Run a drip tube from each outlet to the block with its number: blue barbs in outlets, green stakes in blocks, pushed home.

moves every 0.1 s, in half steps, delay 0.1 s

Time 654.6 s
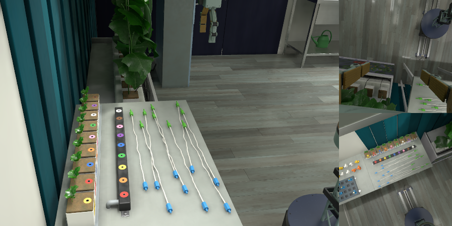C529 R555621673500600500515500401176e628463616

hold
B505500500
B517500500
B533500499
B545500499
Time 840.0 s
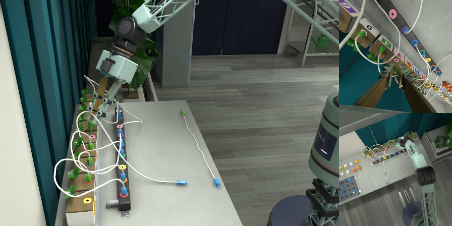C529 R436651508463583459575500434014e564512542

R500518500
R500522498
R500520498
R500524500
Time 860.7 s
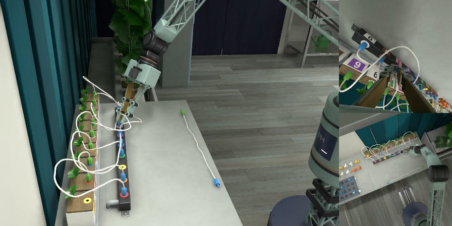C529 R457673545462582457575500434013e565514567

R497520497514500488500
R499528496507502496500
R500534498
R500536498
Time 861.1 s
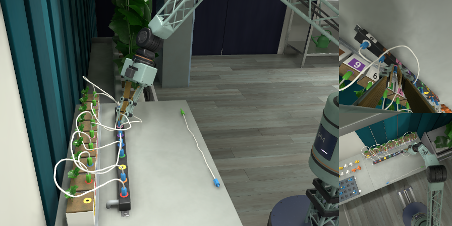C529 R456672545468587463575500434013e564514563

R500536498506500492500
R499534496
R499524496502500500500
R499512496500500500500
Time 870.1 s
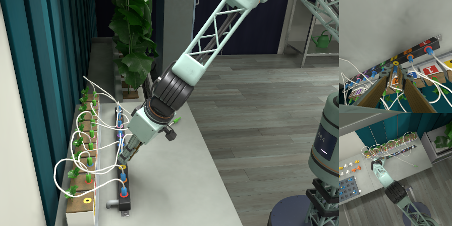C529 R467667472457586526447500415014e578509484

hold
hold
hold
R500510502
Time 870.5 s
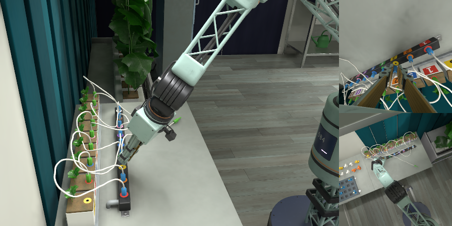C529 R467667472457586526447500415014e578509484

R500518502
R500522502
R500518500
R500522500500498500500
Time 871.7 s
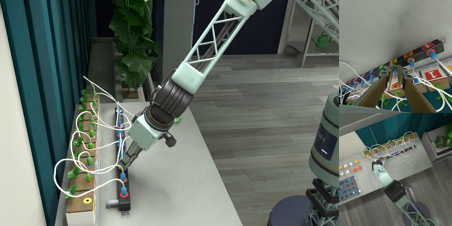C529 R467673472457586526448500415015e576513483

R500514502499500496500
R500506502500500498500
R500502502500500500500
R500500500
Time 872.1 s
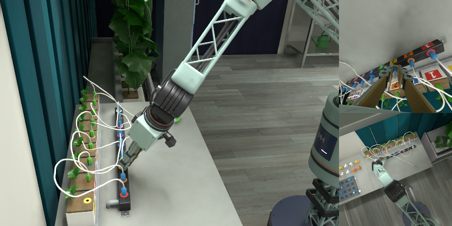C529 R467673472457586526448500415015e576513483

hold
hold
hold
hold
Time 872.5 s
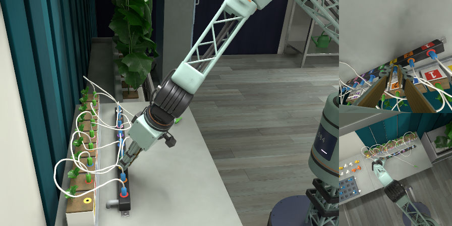C529 R467673472457586526448500415015e576513483

R500500500500500500510
R500500500500500500509
hold
hold
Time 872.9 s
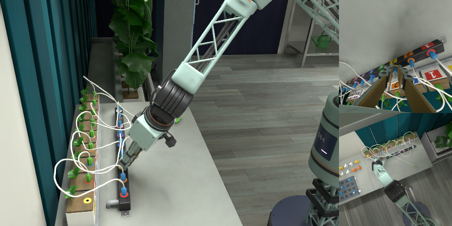C529 R467673472457586526448500415024e576513483

hold
hold
R506492499
R515474492
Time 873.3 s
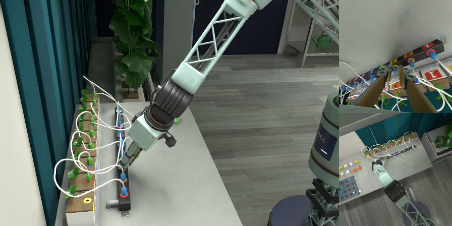C529 R468672472457586526448500415024e576512483

R526452487499496494500
R536432487495486487500
R542422487491480480500
R543426498488478476500
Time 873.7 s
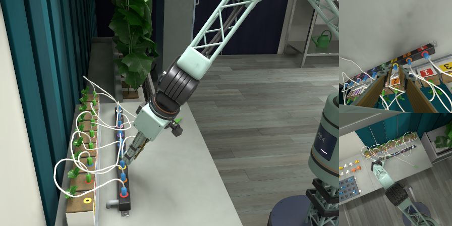C529 R474659469460590520455500411024e584501487

R535442510489478474500
R532452521489478474500
R530464530491478471500
R526482545490476469500
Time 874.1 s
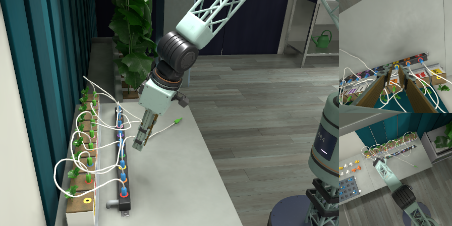C529 R482648473473596509470501405024e588492498

R520498555492474467500
R519508565493470465500
R519518578494464458500
R520528590496458451500
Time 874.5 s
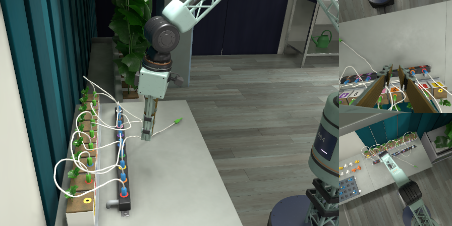C529 R486649486496600502492501400024e581495509

R520534596499456449500
R521538594504456450500
R522542596508456451500
R522542597514456451500
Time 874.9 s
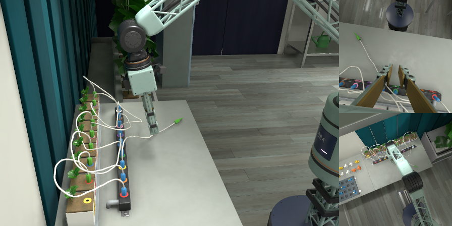C529 R490656505528596506524499403024e565513517

R520542598521456451500
R520542596523456453500
R522542596528454456500
R522542597532452457500
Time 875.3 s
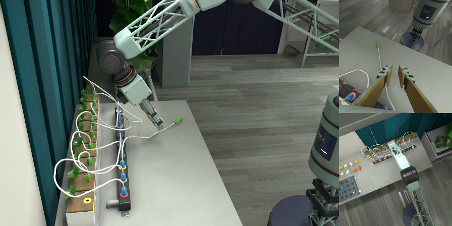C529 R494664526551580530552499415024e552536516

R522540596535452460500
R521542592536456464500
R524542580534462471500
R522540563528470481500
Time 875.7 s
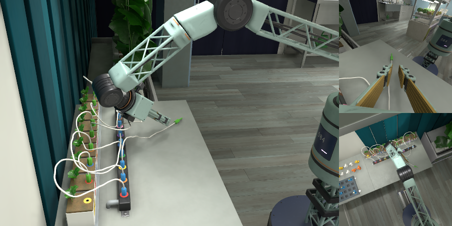C529 R498671543555560558573499431024e547551512

R516528537516482490500
R508514516507492496500
hold
hold
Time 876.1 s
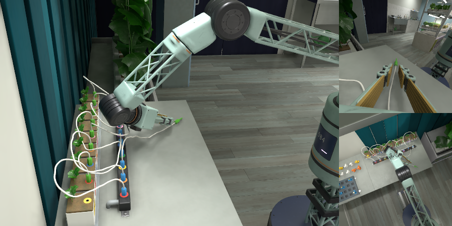C529 R501676550553550569579500439024e545557510

hold
hold
hold
R518502522
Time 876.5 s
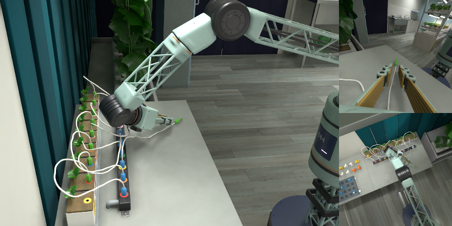C529 R501676550553550569580500439024e545558509

R538504546
R548512558
R541522549
R527530532
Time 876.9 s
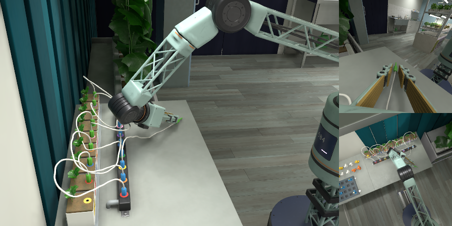C529 R510679559552550569580500440024e546552515

R513528517
R503518503
hold
R500500500
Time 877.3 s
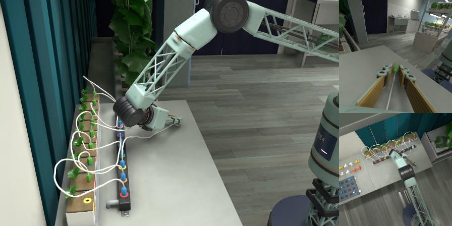C529 R511683562553550569580500439024e545553516

R498500500500500500476
hold
R500500500
hold
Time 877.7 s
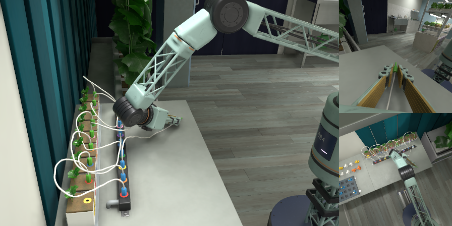C529 R511683562553550569580500439015e545554516

hold
hold
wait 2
R499490496499500502500
R495478489495502505500
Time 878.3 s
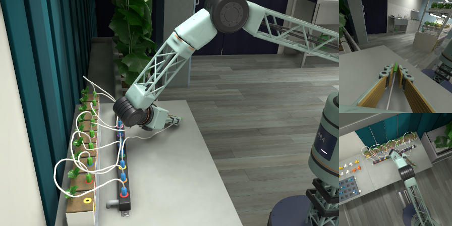C529 R511683562553550569580500439015e545553516

R487464464484508512500
R480458437472514521500
R472454406463520532500
R467458385456526538500
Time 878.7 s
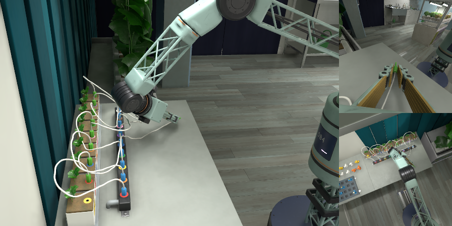C529 R507674549549567556575502433015e552538516

R466462372455530542500
R467466368457534544500
R468466366460536545500
R471466367462536547500
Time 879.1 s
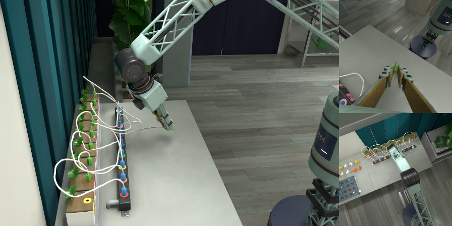C529 R500667523533590527558503419015e563517516

R473464367466538546500
R473462367472540546500
R473464369476540545500
R473464369480540544500
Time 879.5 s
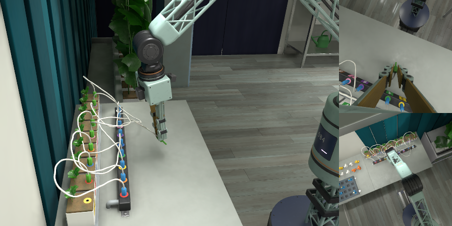C529 R494660495507600505533503406015e577500512

R473462377485540541500
R475462385490540535500
R476464397494538533500
R475466409497534528500
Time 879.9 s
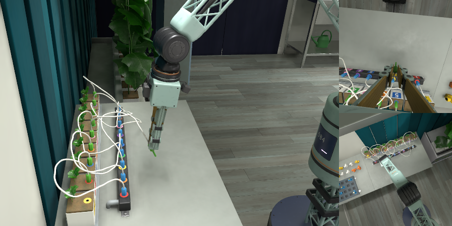C529 R489652472482598501504502400015e588491501

R475468418498530525500
R471470419500530523500
R466468414501532522500
R459466409503532522500
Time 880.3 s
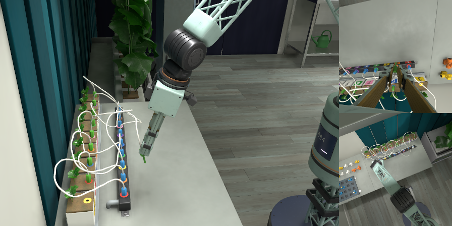C529 R483646454467594507481500402015e593491489

R445466405505532519500
R428468403507530519500
R413478408506528517500
R405488419506524517500
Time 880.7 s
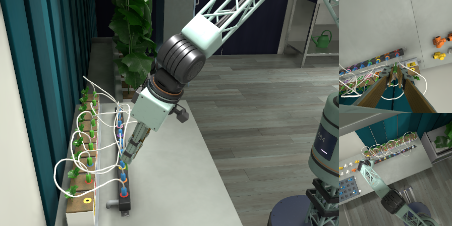C529 R469639435461590519459502409015e589504473

R407504435504520516500
R411522450503514514500
R428540467503508512500
R449550478
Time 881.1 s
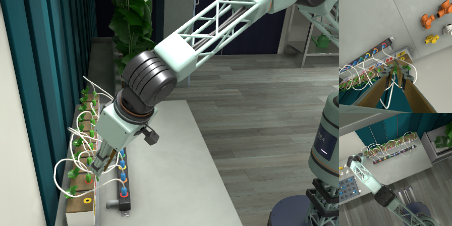C529 R452642423460588527448502415015e578527462

R474548486
R492540492499498504500
R500526492
R504516491
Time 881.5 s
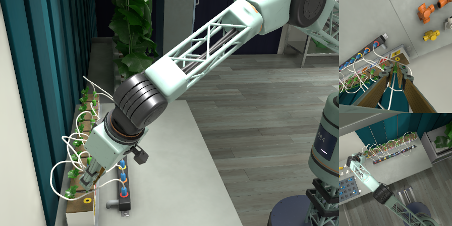C529 R448650421457586527448501415015e576534459

R502508491
hold
hold
hold
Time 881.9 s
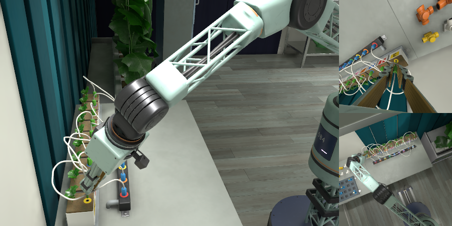C529 R448651420457586527448501415015e576535458

hold
hold
R500508500
R500514500
R500518500
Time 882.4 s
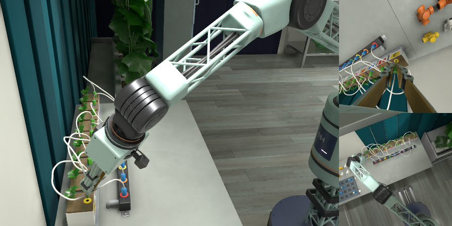C529 R449652420457586527448501415015e576535458

R500518500
R500524500
R500534500
R500538500
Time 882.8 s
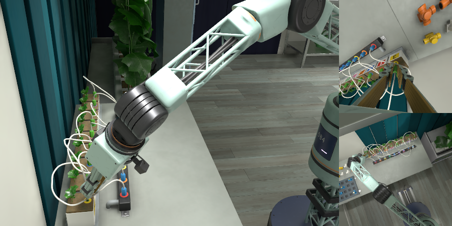C529 R448657419457586527448501415015e575538457

R500538500498500499500
R500536500
R500532500497500495500
R502522500
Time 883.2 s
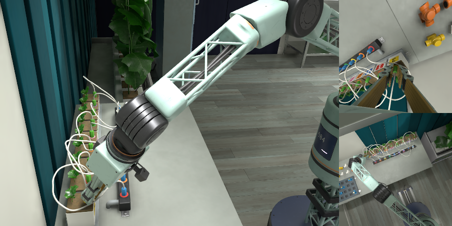C529 R448661420457586526448500415015e574540457

hold
R502512501500500498500
R502504501500500500500
R502502500
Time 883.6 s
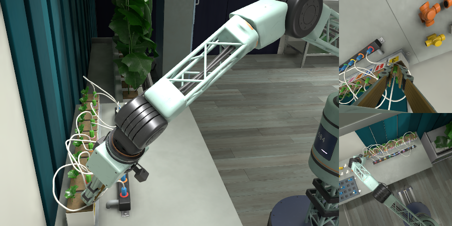C529 R448661420457586526448500415015e574539457

hold
hold
R502502500500500500510
R502502500500500500509
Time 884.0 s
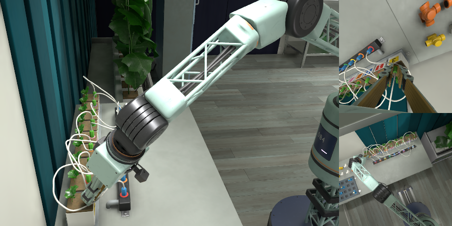C529 R448661420457586527448500415015e574539457

hold
hold
hold
hold
